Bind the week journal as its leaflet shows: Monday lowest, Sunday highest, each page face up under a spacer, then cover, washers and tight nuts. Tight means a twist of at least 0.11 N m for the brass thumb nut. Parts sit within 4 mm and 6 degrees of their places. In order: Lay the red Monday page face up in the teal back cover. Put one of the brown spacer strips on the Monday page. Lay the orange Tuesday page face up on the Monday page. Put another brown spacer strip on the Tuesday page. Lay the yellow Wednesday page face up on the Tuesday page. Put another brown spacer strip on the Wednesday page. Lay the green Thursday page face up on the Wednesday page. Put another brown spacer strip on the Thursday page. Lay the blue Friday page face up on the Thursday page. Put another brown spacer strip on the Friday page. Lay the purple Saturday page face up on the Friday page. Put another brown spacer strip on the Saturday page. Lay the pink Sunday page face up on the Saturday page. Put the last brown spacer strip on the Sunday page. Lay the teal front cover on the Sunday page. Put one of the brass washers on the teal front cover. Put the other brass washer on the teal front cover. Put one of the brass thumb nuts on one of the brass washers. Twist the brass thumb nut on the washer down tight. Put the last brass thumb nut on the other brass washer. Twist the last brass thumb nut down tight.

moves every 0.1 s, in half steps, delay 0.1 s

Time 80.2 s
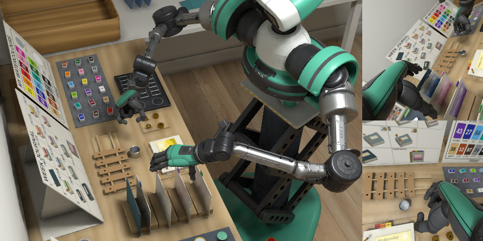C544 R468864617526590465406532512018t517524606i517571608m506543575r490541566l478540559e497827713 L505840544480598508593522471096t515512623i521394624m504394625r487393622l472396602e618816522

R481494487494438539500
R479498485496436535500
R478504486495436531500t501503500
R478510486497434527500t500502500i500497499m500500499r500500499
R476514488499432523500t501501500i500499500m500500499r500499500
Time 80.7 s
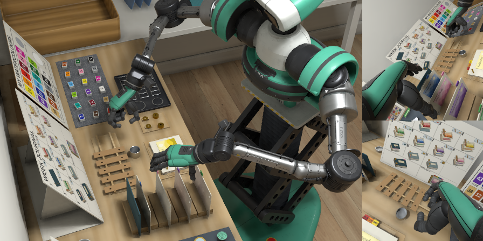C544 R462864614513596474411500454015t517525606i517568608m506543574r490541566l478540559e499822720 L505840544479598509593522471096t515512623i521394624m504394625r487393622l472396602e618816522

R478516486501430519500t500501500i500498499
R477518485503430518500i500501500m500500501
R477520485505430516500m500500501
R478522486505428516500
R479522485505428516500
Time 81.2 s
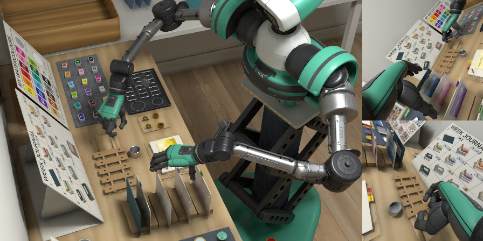C544 R456869611510598484453491412013t517526606i518567607m506543574r490540566l478540559e497823716 L505840544480598508593522471096t515512623i521394624m504394625r487393622l472396602e618816522

R481520484505428516500
R482520486506428518500
R481522487506430518500
R486528491505446514500
R494538495503470508500
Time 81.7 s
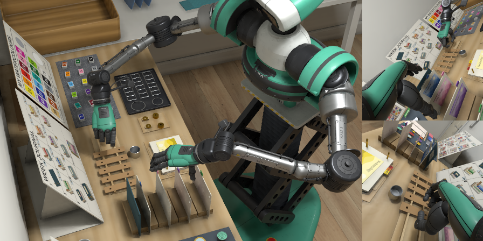C544 R449875607501600494523494403013t517526606i518567607m506543574r490540566l478540559e492829699 L505840544480598508593522471096t515512623i521394624m504394625r487393622l472396602e618816522

R497536500501488504500
hold
R500504500
hold
hold
R500516500
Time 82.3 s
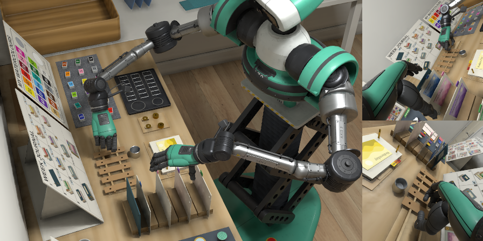C544 R448881606499600495532496405013t517526606i518567607m506543574r490540566l478540559e491831694 L505840544480598508593522471096t515512623i521394624m504394625r487393622l472396602e618816522

R500532500
R502534499e501506494
R500524500
R500512500
hold
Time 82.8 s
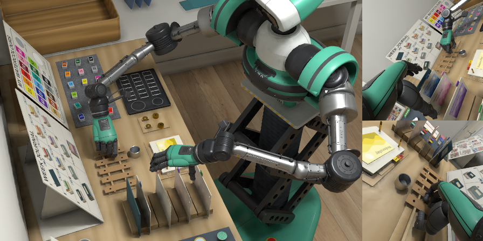C544 R448887606499600495532496405013t517526606i518567607m506543574r490540566l478540559e492832693 L505840544480598509593522471096t515512623i521394624m504394625r487393622l472396602e617816522

hold
hold
Rt500505500i500495500
hold
hold
Rt500499500i500499500
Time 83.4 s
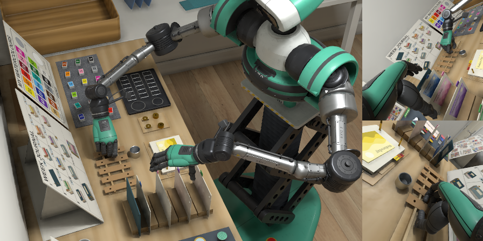C544 R449888606499600495532496405009t517529606i518564608m506543574r490540566l478540559e492832693 L505840544480598508593522471096t515512623i521394624m504394625r487393622l472396602e617816522

Rt501500499i501497499m500500499r500501499l501500499
Rt501502498i501496498m500500497r500500497l501500497
hold
Rt500504499i500496499m500500497r500500497
R500490500i500495498m500500497r500500497l500500498
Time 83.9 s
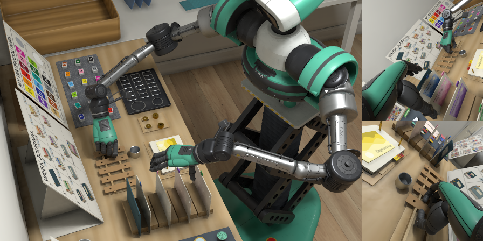C544 R449888606499600495532496405009t518529606i518564608m506543572r490540564l479540557e492832693 L505840544480598508593522471096t515512623i521394624m504394625r487393622l472396602e617816522

R502472499m500500497l500500498
R516454495i501495498m500500497r500500497l500500498
R539444489m500500497r500500497l500501498
R562450483
R580466477m500500497r499501498l500501498
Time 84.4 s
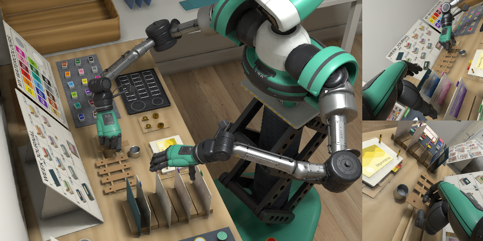C544 R454878605499600495532496405009t518529607i518564608m506543567r491540559l479540554e492830696 L505840544480598509593522471096t515512623i521394624m504394625r487393622l472396602e617816522

R591482476500500497500
R594492474
R596496472t499503498m500501499r500502499
R596498472e505504506
R594498474
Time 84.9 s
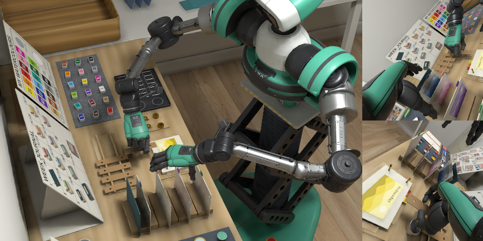C544 R477875598500600496532496405009t518529607i518564608m506544564r490541558l478541552e493831701 L505840544480598509593522471096t515512623i521394624m504394625r487393622l472396602e617816522

R594498474
R593500475
R584502476
R566510482
R543516488
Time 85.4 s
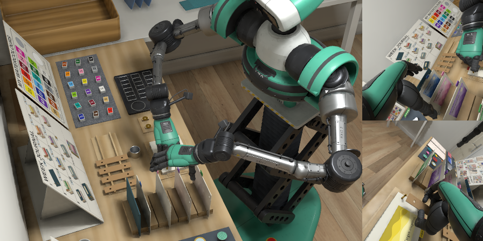C544 R501875591500600496532496405009t518529606i518564608m506544564r490542557l478541552e495834698 L505840544480598508593522471096t515512623i521394624m504394625r487393622l472396602e617816522

R525516494
hold
R503502500
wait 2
R500502500495498504500
R500506500489498505500
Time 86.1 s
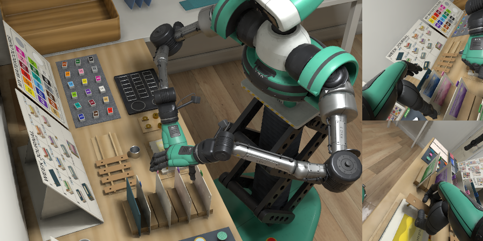C544 R508878590500600496532496405009t518529606i518564608m506544564r490542557l478541552e496837697 L505840544480598508593522471096t515512623i521394624m504394625r487393622l472396602e618816522

R500512500491498504500
R500514500
R500510500
hold
hold
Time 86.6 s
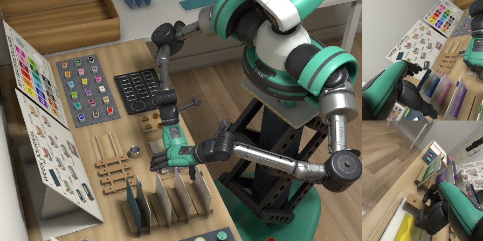C544 R508881589497599490533492406009t518530606i518564608m506544564r490542557l478541552e497837699 L505840544480598508593522471096t515512623i521394624m504394625r487393622l472396602e618816522

hold
R500512500
R500524500
R503528500
R503526500
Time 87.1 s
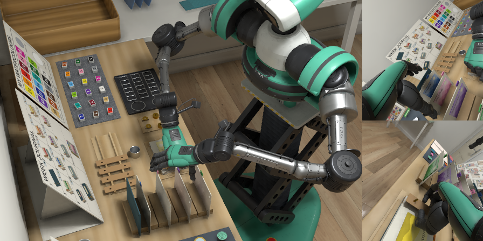C544 R508884589497600490533492406009t518530606i518564608m506544564r490542557l478541552e498838699 L505840544480598508593522471096t515512623i521394624m504394625r487393622l472396602e618816522

R500516500501500502500
hold
hold
Rt499502500i501496498
R500498500t500501500i500498499
Rt500499500i500501500
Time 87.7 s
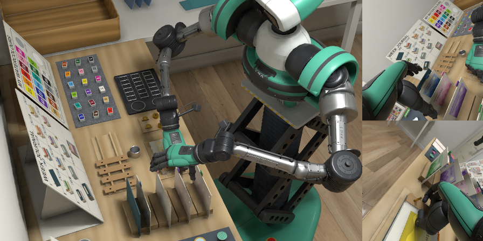C544 R508887589497600491533493406009t518530606i518564609m506544564r490542557l478541552e498839699 L505840544479598508593522471096t515512623i521394624m504394625r487393622l472396602e618816522

R500494500t500498500i500502500
R500476500t500497500i500503500
R500454503t499496500i499505500m500500502r500499502l500500501
R497436510m500499506r500499504l500499504
R492430520m500499507l500499503
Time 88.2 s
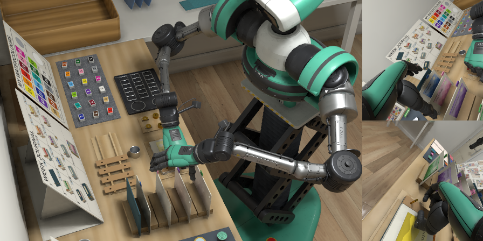C544 R508882589497600491533492406014t517527606i517567609m506544564r490542558l478541552e497838699 L505840544480598509593522471096t515512623i521394624m504394625r487393622l472396602e618816522

R492438526500500497500t500499500i500501499m500500506
R490456527m500500504r500500502l500500502
R493476517m500500503r500500502
hold
Rr500500502l500500502
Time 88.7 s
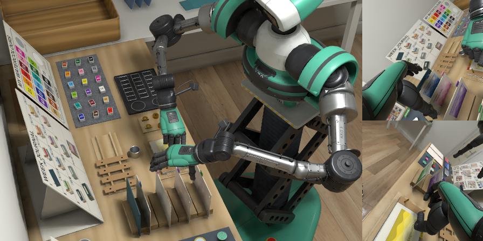C544 R506868595498600491533492406017t517525606i517570608m506543573r490541562l478540557e495831704 L505839544479598508593522471096t515512623i521394624m504394625r487393622l472396602e618816522

Rr500500502
hold
Rt501498504i500504506m500500505r500499501l501500501
Rt501489513i501515515m499502521r500499501
Rt502476517i504528517m499522542l501499501
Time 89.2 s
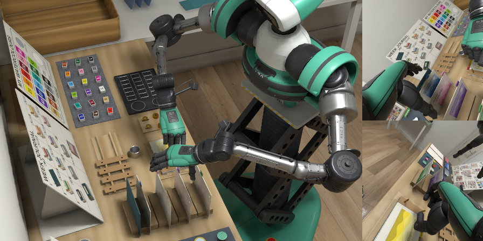C544 R506868595498600491533492406018t517524607i517571609m506543575r490541565l478540559e495831704 L505840544480598508593522471096t515512623i521394624m504394625r487393622l472396602e618816522

Rt498468513i506529510m500555545r500500501
Rt499475504i505517502m501554529
Rt498487500i504507499m501541509
Rt498494499i502503499m501518500
hold
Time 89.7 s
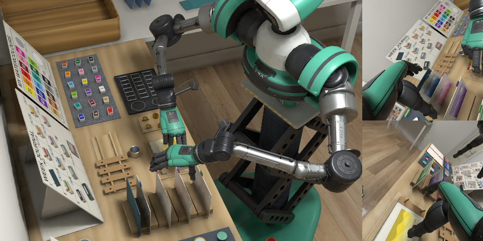C544 R506868595498600491533492406095t517490623i523603625m506598626r490540566l479539560e495831704 L505840544480598508593522471096t515512623i521394624m504394625r487393622l472396602e618816522

hold
R499498498496504495500t500503501i500498501m500497500
R498496497490512490500t500508501i500493500m500491500
R498494497487518485500t500514501i500490500m500489500
R499494496483522480500i500490500m500489500
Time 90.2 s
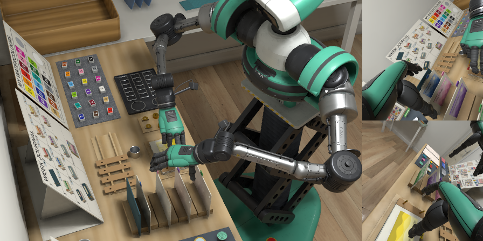C544 R506868594502599486527486405090t515493624i523598626m506600626r490540566l479539560e496831706 L505840544480598509593522471096t515512623i521394624m504394625r487393622l472396602e618816522

R498492494479524478500t500511500i500490500m500488500e512494531
R497494492479524478500t500512500i500489500m500488500
R495494494481526477500t500514500i500491500m500488500
R498494494481526477500t500512500i500490500m500488500
R498494494479524478500t500511500i500489500m500488500
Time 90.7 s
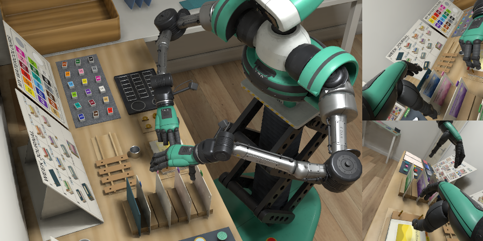C544 R505866592517593467501466406054t515513624i523582626m506582626r490540566l479539560e499831713 L505840544480598509593522471096t515512623i521394624m504394625r487393622l472396602e618816522

R498494494479524478500t500509500i500488500m500487500
R498494494481526477500t500509500i500487500m500487500
R498494494481526477500t500509500i500487500m500488500
R500496493479526478500t500510500i500493499m500494499
R501496492479526478500t500501500i500497499
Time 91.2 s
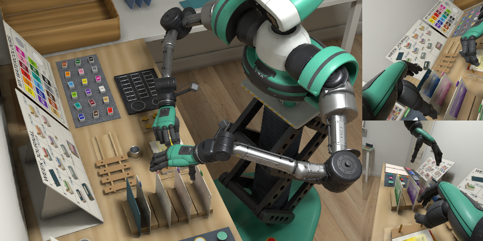C544 R505864589525581448474454415024t515525624i524565626m506564626r490540566l479539560e505834719 L505840544480598509593522471096t515512623i521394624m504394625r487393622l472396602e618816522

R500494493481526477500t501505499i500495499m500496499r500500498l500500498
R500496493481524477500t500503500i500498500m500499500r499500500l501500500
R500498493480524480500t500503499i499500500r499500500l501500500
R500498493480526480500t500506498i500498499m500498499r500500499l500500499
R503496493481526477500t500499500i500501500m500501500r500500501l500500501
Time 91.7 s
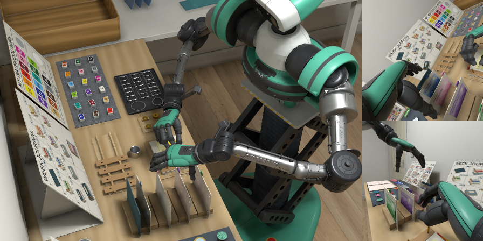C544 R505861586526562426444447436012t515533624i523560625m506560625r490540566l479539559e521848720 L505840544480598509593522471096t515512623i521394624m504394625r487393622l472396602e618816522

R505498494482524476500t500503500i500498500m500498500r501500500l500500499
R510500493484522472500t500504500i500498500m500498500r500500497l500501498
R514502492485520469500r500500497l501500497
R521504492488514467500t500498501i500502501m500502501r500500501l500500501
R526506491491510464500i500503501r500500502l500500502
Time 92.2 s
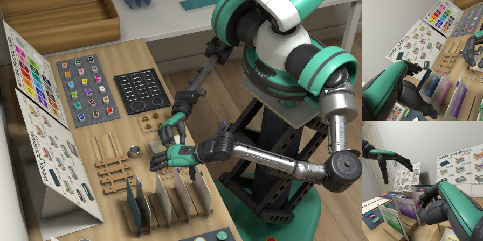C544 R507860584523545414422456456004t515537623i523557625m506557624r490540563l479540557e547861714 L505840544480598508593522471096t515512623i521394624m504394625r487393622l472396602e617816522

R529508492493508463500r500500502l500500502
R531510492493506463500r500500501l500500501
R530508493491504464500r500500501
R528508494493504466500
R521508495494504472500
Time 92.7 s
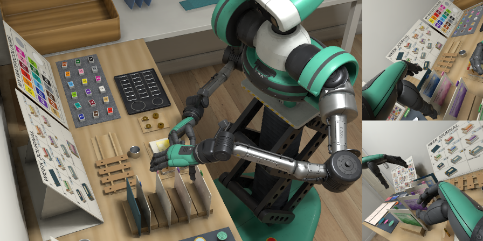C544 R515862582530527409408485465011t515534624i523560626m506560626r490540566l478539559e563864708 L505840544480598508593522471096t515512623i521394624m504394625r487393622l472396602e617816522

R515504497496504481500
R509502499
hold
R500500500500500500500
hold
R500500497
R505502486
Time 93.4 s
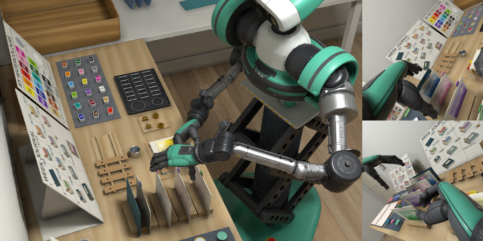C544 R518863581531521407406495467011t515534624i523560626m506560626r490540566l478539559e570863705 L505840544480598508593522471096t515512623i521394624m504394625r487393622l472396602e617816522

R508504477
R509506471
R510506473
R508504477
R506504481
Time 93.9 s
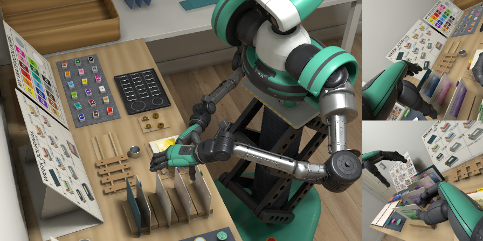C544 R520864576531521407406495467011t515534624i523560626m506560626r490540566l478539559e572865700 L505840544480598508593522471096t515512623i521394624m504394625r487393622l472396602e617816522

hold
R502500496
hold
hold
R498500501t500503500i500496500m500497500
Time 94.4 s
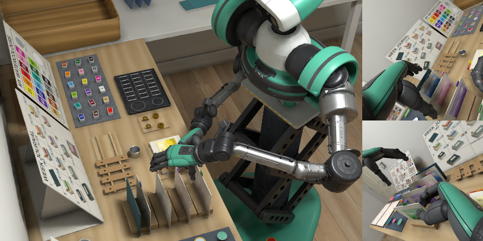C544 R521865572531521407406495467011t515534624i523560626m506560626r490540566l478539559e573865697 L505840544480598508593522471096t515512623i521394624m504394625r487393622l472396602e617816522

Rt500505500i500494500m500494500
R497498500t500505500i500494500
R497498500t500505500i500493500m500494500
Rt500505500i500499499m500499499
R498496501t500502500i500497499m500498499
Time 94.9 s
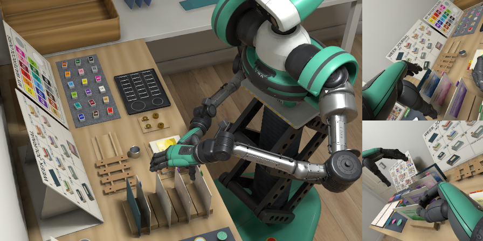C544 R520865572531521407406495467000t515539625i524554626m507554626r490540566l478539559e573865697 L505840544480598508593522471096t515512623i521394624m504394625r487393622l472396602e617816522

R495478511t500508497i499494498m499495498r500500499l501500499e493498510
R490458524501498502500t501514494i498490497m499491496r500500497l501500497e478498524
R476444545507490503500t502520491i497489495m499490495e446498544
R461438563511484505500r500500497e417494560
R454442573511482505500t503521492i497490496r500500497l501500498e402480573
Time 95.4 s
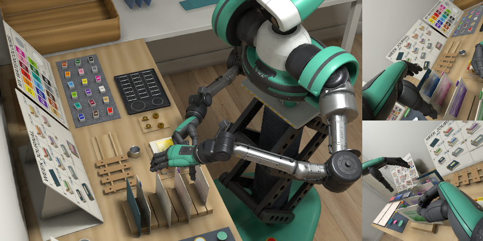C544 R517856579535525410407495463000t515540624i524552625m506552625r490540563l479539557e567865702 L505840544479597509593522471096t515512623i521394624m504394625r487393622l472396602e618816522

R450456581510484503500t503520492l501501498e402462586
R445470584507486503500i497489496r500500497l500500498
R443482585503490500500r500500497l500500498
R442490584504494495500
R445496577508496484500r500501498l500501498
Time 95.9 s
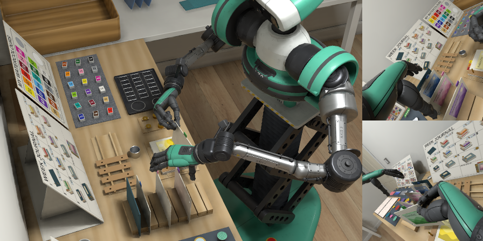C544 R503847602545532417413497452000t515541624i523552626m506552625r490540559l479539554e544853725 L505840544479598509593522471096t515512623i521394624m504394625r487393622l472396602e618816522

R458502555512502469500
R473506532517508458500
R480510520520512453500r499501499l500501499
R480510517520512453500
R481510518520512453500
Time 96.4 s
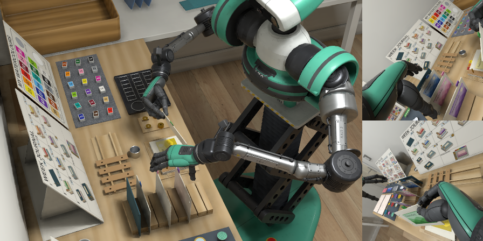C544 R495848613551528419415532458000t515541624i523552626m506552625r490541557l478541552e537842734 L505840544479598509593522471096t515512623i521394624m504394625r487393622l472396602e618816522

R481512518519510452500t502520492r500501499l500501499
R482518513519510452500
R484526509520510453500
R487534507520510453500
R488540504520510453500
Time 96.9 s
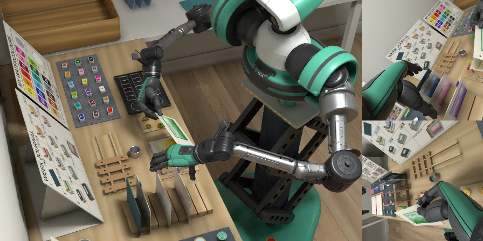C544 R490853617553520418436573476000t515541624i523552626m506552625r490542556l478542551e528838734 L505840544480598508593522471096t515512623i521394624m504394625r487393622l472396602e618816522

R488540501520510453500
R488540501520510453500
R491542501520510456500
R493542500518510460500
R496542501515508467500
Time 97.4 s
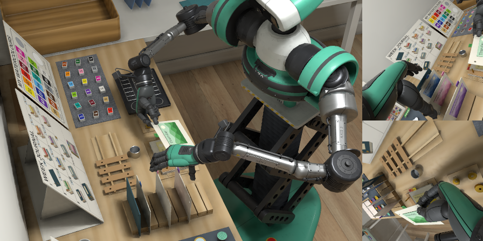C544 R487864617552513415472596497000t515541624i523552626m506552625r490542556l478542551e519837730 L505840544480598508593522471096t515512623i521394624m504394625r487393622l472396602e618816522

R497538500513506471500
R499534498511506475500
R499528498509504481500
R500516500505502489500
hold
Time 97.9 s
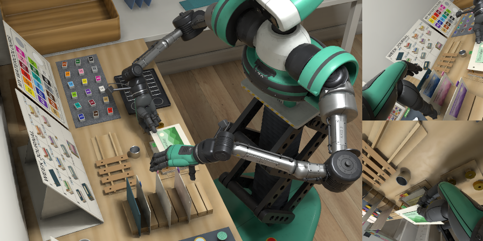C544 R486873617550509414495600508000t515541624i523552626m506552625r490542556l478542551e516840725 L505840544480598508593522471096t515512623i521394624m504394625r487393622l472396602e618816522

hold
hold
R500504500501506502500
R498510501502510503500
R500514503501508502500
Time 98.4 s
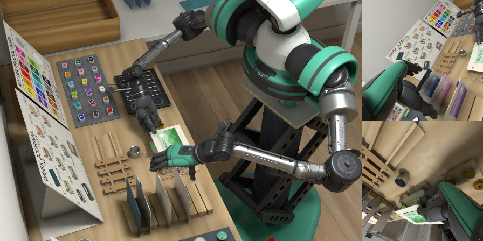C544 R486874617547510412495600509000t515541624i523552626m506552625r490542556l478542551e516840725 L505840544480598508593522471096t515512623i521394624m504394625r487393622l472396602e618816522

R501514502
R500510500500502500500
R500504500
hold
hold
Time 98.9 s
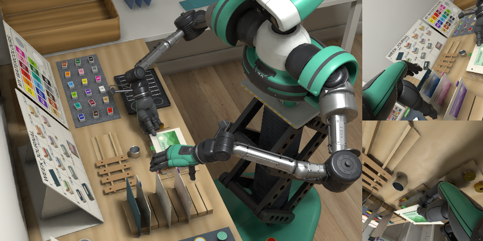C544 R485877617544510411495599509000t515541624i523552626m506552625r490542556l478542551e518840726 L505840544480598508593522471096t515512623i521394624m504394625r487393622l472396602e618816522

R500500500504500502500
R502500499507500503500
R500500497508500501500
R500498497510500503500m499492497r500501499
R500498497510500503500
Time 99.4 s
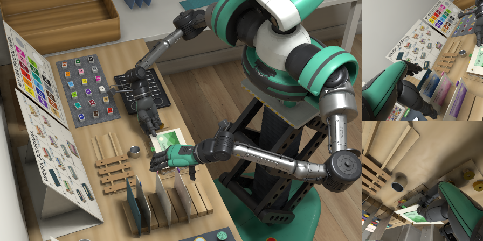C544 R485877617544516412494599514000t515541624i523552626m506552625r490542556l478542551e517839725 L505840544480598508593522471096t515512623i521394624m504394625r487393622l472396602e618816522

R502500499508498501500
R502500499507498503500
R500500497507500503500
hold
hold
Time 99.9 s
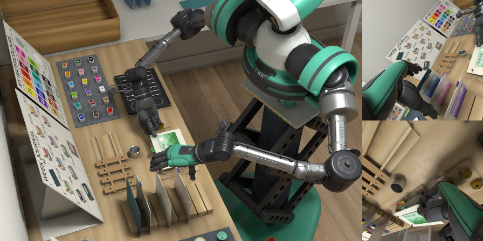C544 R486878617544522413491597521000t514541624i523552626m505553626r490543556l478542551e514838724 L505840544480598508593522471096t515512623i521394624m504394625r487393622l472396602e618816522

hold
R502498499503500500500t501510496i499494498m500496498
R500496497506500501500t500499500i500499500m500499500
R502496496507500503500i500501500m500501500
R502498499505500504500t500499500i500502500m500502500
R501496502508500504500t500499500i500504500m500502500
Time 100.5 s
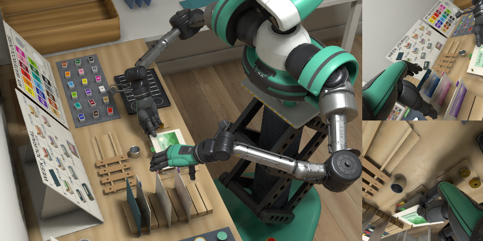C544 R486877616544526414490596525000t514539624i523553626m505554626r490543556l478542551e513838724 L505840544480598508593522471096t515512623i521394624m504394625r487393622l472396602e618816522

R500494503512500503500t500498500m500502500
R499496506515500504500t501494500i500507500m500506500r500499504l500498503
R499502506516500505500t501495500m501505499r500499503l500499503
R499506506516500505500i501504499r500498507l501498506
R498506504516500505500r500499504l501499503
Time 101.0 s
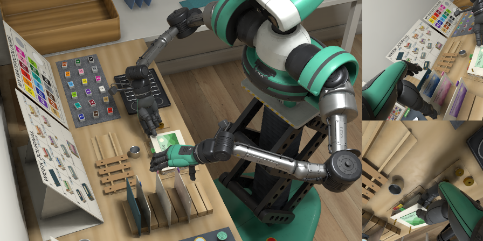C544 R486877617543536417487593534008t514535624i523558626m505559626r490542557l478541552e510836723 L505840544480598508593522471096t515512623i521394624m504394625r487393622l472396602e618816522

R498508504519500506500
R499508506522500506500r500500502l500500502
R497502507523500508500
R494492509523498508500r500500502
R481468508525498507500r500500502l500500502
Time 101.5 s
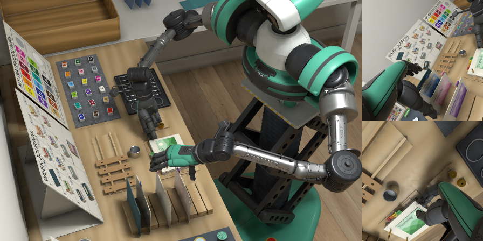C544 R485880620539554426481584552013t515533624i524561625m506561625r490541563l478540557e507836719 L505840544480598508593522471096t515512623i521394624m504394625r487393622l472396602e618816522

R470448509525500507500
R467446506522500506500r500500502
R474456504516500505500l501499501
R486474501510500503500
hold
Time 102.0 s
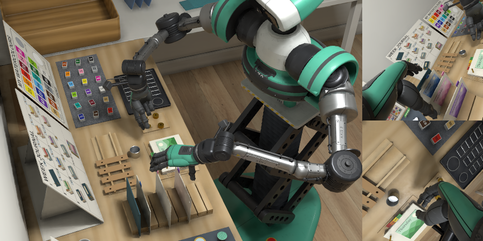C544 R478870622536570439477570567013t515533624i524561625m506561625r490541566l478539560e500833711 L505840544480598508593522471096t515512623i521394624m504394625r487393622l472396602e618816522

hold
hold
Rt500498500i500502501
Rt500489502i500513503m499493494
Rt500474503i499528503m499482475
Rt500464500i496537499m500484461
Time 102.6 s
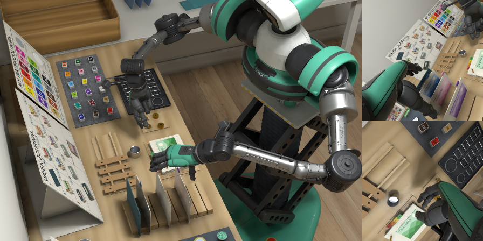C544 R477869622535572440476569568020t515527626i524569627m505557622r490541566l479539560e499833710 L505840544480598508593522471096t515512623i521394624m504394625r487393622l472396602e618816522

Rt500466497i492531496m501492461
Rm501499477
Rt500489497i495507497m500499490
Ri498502499m500500495
Rm500501496
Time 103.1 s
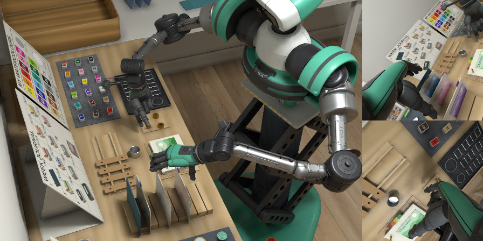C544 R477869622535572440476569568070t515489623i516605624m506543578r490541566l479539560e499833710 L505840544480598508593522471096t515512623i521394624m504394625r487393622l472396602e618816522

Rm500501497
hold
hold
R496496495500486510500t501506502i500494502
R490494490498470521500t501512502i500487502
R485490483496458532500t500515501i500483498
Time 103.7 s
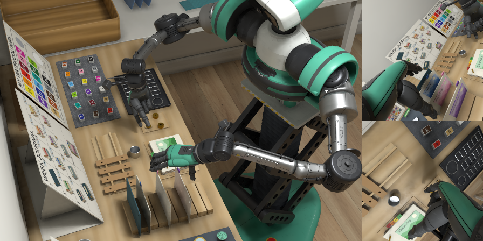C544 R477868622536573442468568566068t515490624i515603625m506544574r490541566l479539560e499833710 L505840544480598508593522471096t515512623i521394624m504394625r487393622l472396602e618816522

R482486478497448540500t500511499i500488496
R481486477496444542500t500508495i500491489
R481486477496442542500t500509489i501490485
R482488478496442542500t500511484i501489487
R482486478496442545500t500509486i501490493
